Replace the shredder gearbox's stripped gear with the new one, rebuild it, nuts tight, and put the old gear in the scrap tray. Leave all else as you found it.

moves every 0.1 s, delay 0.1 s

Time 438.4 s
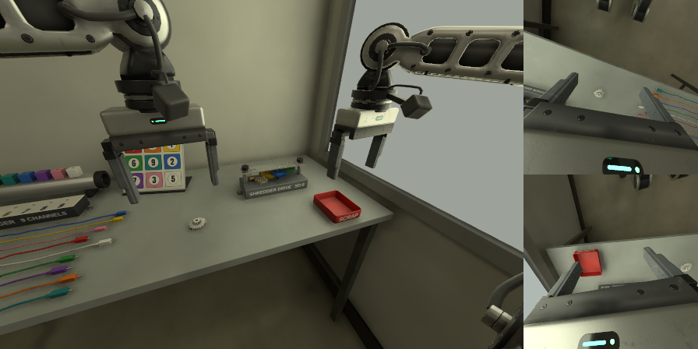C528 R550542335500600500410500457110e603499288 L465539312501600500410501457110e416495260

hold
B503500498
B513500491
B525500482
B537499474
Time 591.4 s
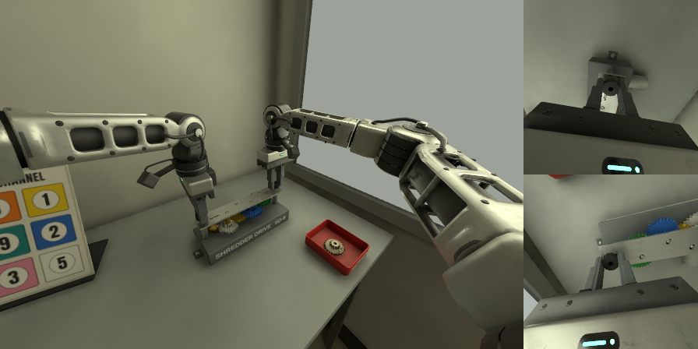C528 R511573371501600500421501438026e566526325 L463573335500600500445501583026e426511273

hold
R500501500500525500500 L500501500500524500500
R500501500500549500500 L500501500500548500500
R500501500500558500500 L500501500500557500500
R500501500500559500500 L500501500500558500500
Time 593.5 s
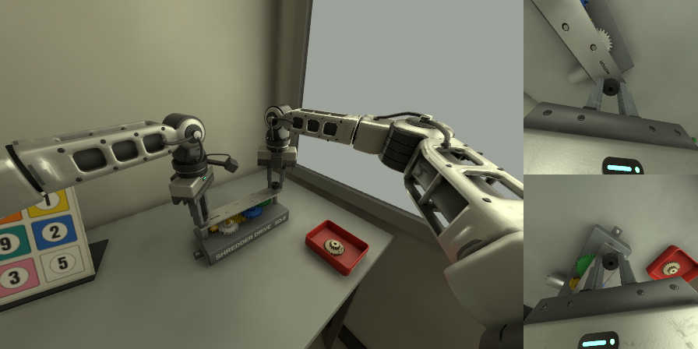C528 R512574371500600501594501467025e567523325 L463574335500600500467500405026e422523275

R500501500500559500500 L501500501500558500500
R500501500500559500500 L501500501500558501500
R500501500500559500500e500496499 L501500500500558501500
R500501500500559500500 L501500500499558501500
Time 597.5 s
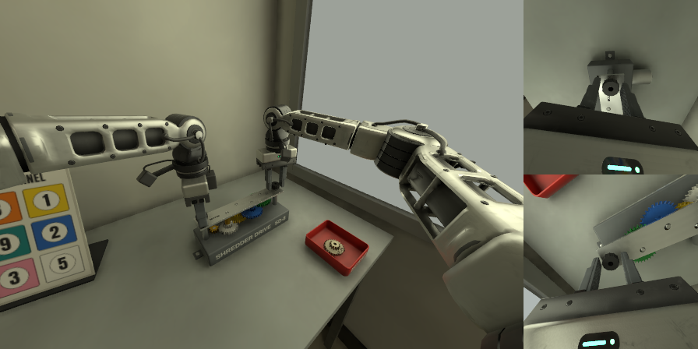C528 R512574371500600500418500443036e567527325 L463574335500600500446500584037e426512273

R500500500500488500500 L500500500500488500500
L500500500500498500500
hold
hold
R500500500500502500464 L500500500500502500464
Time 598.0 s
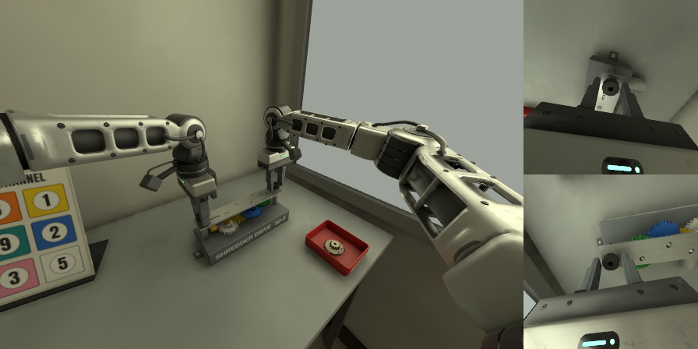C528 R512574371500600500425500434036e567527325 L463574335500600500437500578037e426511273

R500500500500507500500 L500500500500507500500
R500500500500527500500e499496500 L500500500500527500500
R500500500500548500500 L500500500499548500500
R500500500500557500500 L500500500499557500500
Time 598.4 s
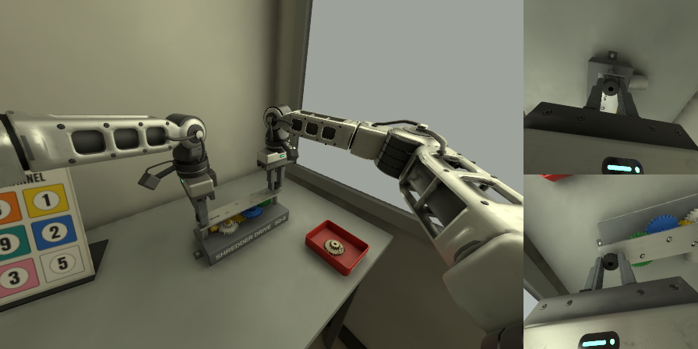C528 R512574371500600500409501458026e567526325 L463574335500600500461500592026e425513274

R500500500500559500500 L500500500500558500500e498503501
R500500500500559500500 L500500500500559500500
R500500500500559500500 L500500501499559500500
R500500500500560500500 L500500501499558500500
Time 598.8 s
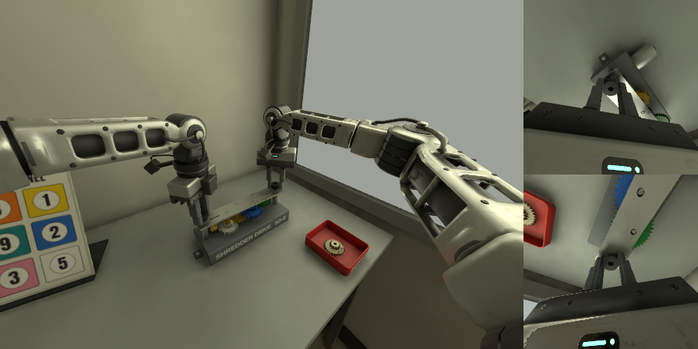C528 R512574371500600500410500544026e566526325 L463574334500600500547500589026e424515274

R500500500500560500500 L500500501499558500500
R500500500500559500500e501497499 L500500501499559500500
R500500500500559500500 L500500501499559500500
R500500500500559500500 L500500501500559500500
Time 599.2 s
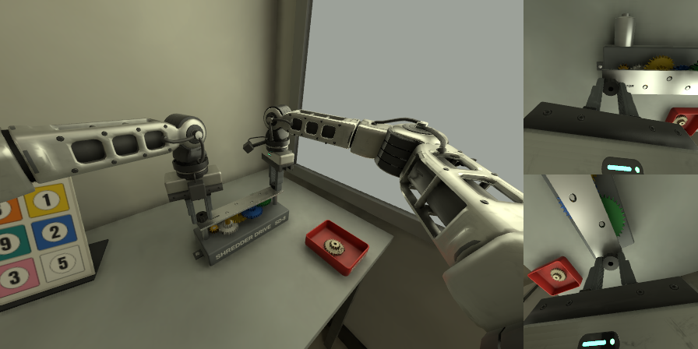C528 R512574371500600500478500597026e567526325 L463574334500600500598500520026e423518274

R500500500500559500500 L501500501500559500500
R500500500500559500500e501496499 L501500501500559501500
R500500500500560500500 L501500501500559501500
R500500500500560500500 L501500501500559500500
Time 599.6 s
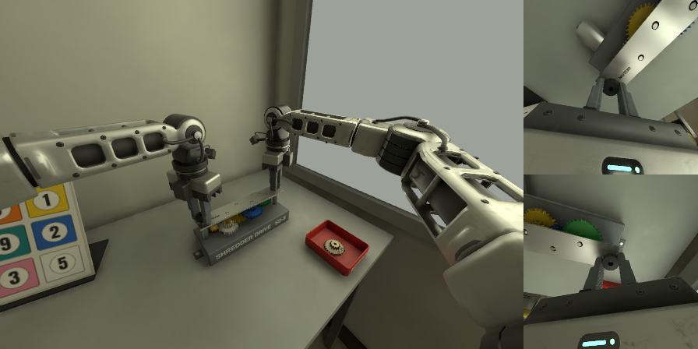C528 R512574371500600500562500579026e567525325 L463574334500600500578500437026e422520275

R500500500500559500500 L501500501500559500500
R500500501500559500500 L501500501500559500500
R500500501500559500500 L501500501500559500500
R500500501500559500500e500495499 L501500501500558500500
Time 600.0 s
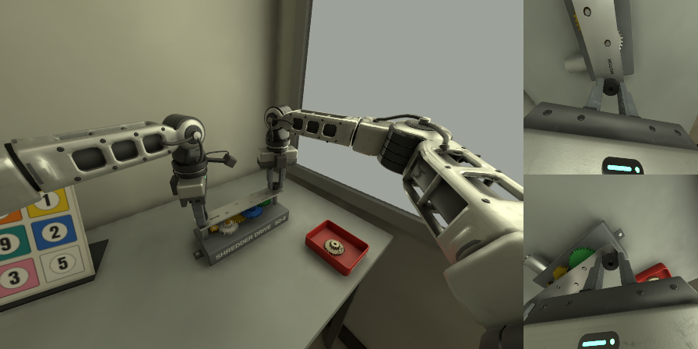C528 R512574371500600500600501501026e567524325 L463574334500600500500500400026e422522275

R500500501500560500500 L501500501500558500500
R500500501500560500500 L501500501500559501500
R500500501500559500500 L501500500500559501500
R500500501500559500500 L501500500500559500500
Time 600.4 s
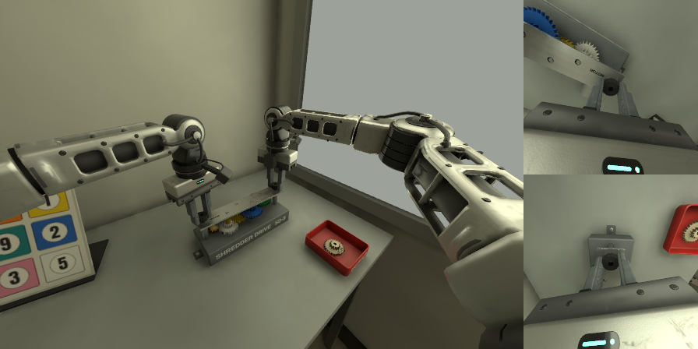C528 R512574371500600500564501423026e567523325 L463575335500600500423500436026e422524275

R500500500500559500500 L501500500499559500500
R500500501500560500500 L501500500499559500500
R500500500500556500500e499494499 L501499500500555500500
R500500500500534500500 L501499500500534501500
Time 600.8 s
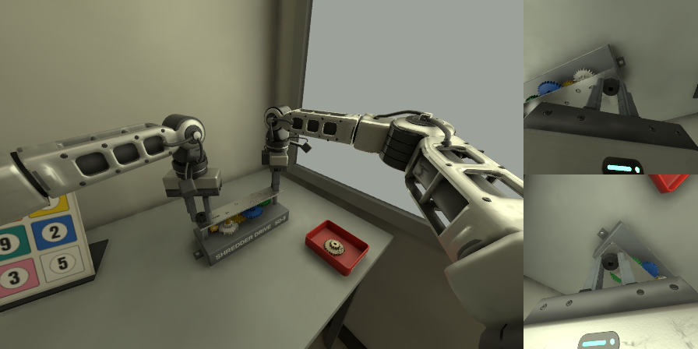C528 R512574371500600501480501402026e567522324 L463575335501600500402501518026e422525275

R500500500500512500500 L501499500500512501500
hold
hold
R500500500500498500510 L501499500500498500511
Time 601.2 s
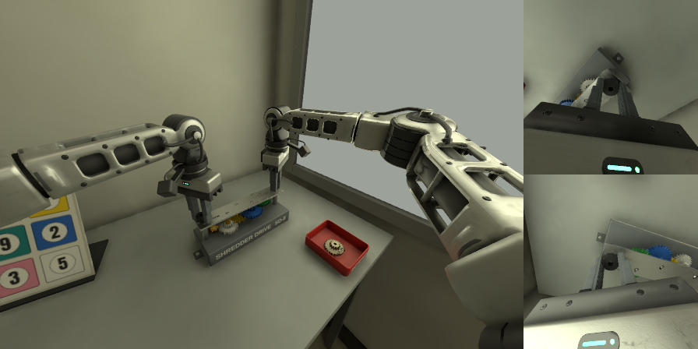C528 R512574371500600501461501408026e567521324 L463575335501600500407501538026e422525275

R500500500500493500500 L501499500500493500500
R500500500500473500500 L500500500500473501500
R500500500500452500500 L499501500500452501500
R500500500500443500500 L499500500500443500500
